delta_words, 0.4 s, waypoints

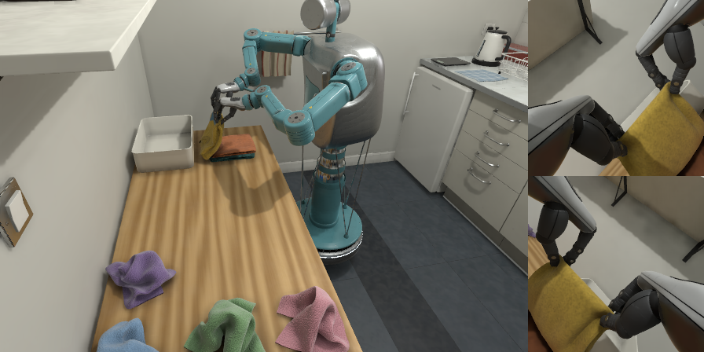R -215 575 1400, -48 84 -25, -75 -54 -39, 1, tips 21 33 124, 22 51 126, 4 47 126. L -187 575 1271, -54 84 2, 84 54 -4, 1, tips 11 -32 124, 21 -47 125, 3 -49 127. Base. Camera 772, 0 56 83, 100 0 0

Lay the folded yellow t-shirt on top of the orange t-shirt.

R right 91 down 97 away 20 tipnear 2 tipleft 3 close 1t500541478i495470483m502486491 L right 92 down 97 away 20 tipleft 3 close 1t510457479i496526485m503516490 B500500500
